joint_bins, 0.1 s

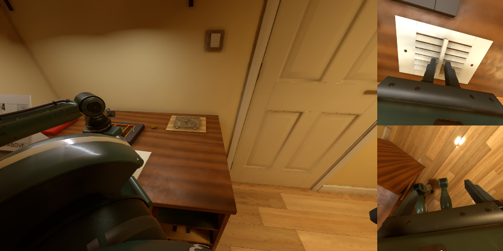R joints 111 45 -89 114 -70 98 -110, 384 -163 167, 0 0 -100, 0 -100 0, 110. L joints 86 138 -85 131 93 -90 29, 128 508 49, 0 0 -100, 59 -81 0, 22. Torso joints 246. Base. Head 45 34. Camera 92 62 413, 59 59 -56, 71 -71 0

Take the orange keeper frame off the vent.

128 128 128 128 128 128 128 255 127 121 135 116 131 123 123 143 127 128 128 128 128 128
